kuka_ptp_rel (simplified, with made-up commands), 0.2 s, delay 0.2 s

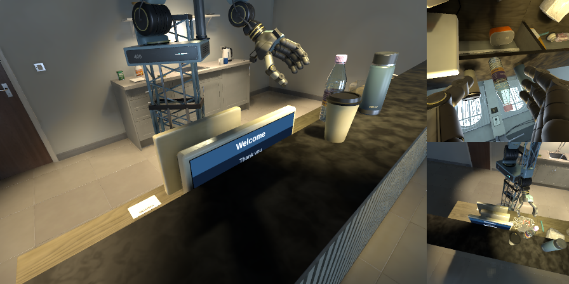R joints -63 30 3 134 -7 -28 -65, 305 594 507, 21 65 -73, -77 57 29, 103, tips 0 -65 176, 30 62 178, 0 62 178, -30 62 178. Torso joints 868. Camera 1145 413 675, -87 -14 -48, -12 99 -7

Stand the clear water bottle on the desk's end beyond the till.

PTP_REL {A1 -1.96, A2 4.80, A3 -2.04, A4 -0.37, A5 0.86, A6 -10.19, A7 -5.54}
GRIP(103.8)
